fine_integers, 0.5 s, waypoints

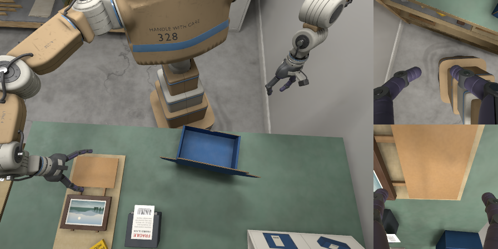R 433 -526 102, 13 32 -94, -92 38 0, 126, tips 0 -75 146, 0 74 147. L 388 294 177, 21 -3 -98, -1 -100 3, 39, tips 0 28 146, 0 -28 146. Base. Camera 594 -162 824, -28 10 -96, 32 95 1
43345,-52575,10169,-15751,23623,2781,12610,0,-7450,14588,0,7366,14670,38774,29357,17721,30914,-118,3261,3900,0,2781,14571,0,-2779,14646,0,0,0

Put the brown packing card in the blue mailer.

43768,-52615,2806,-15865,23574,2834,12610,0,-7528,14579,0,7273,14699,38778,29331,17713,30912,-114,3258,3935,0,2793,14573,0,-2751,14639,-1,16,0
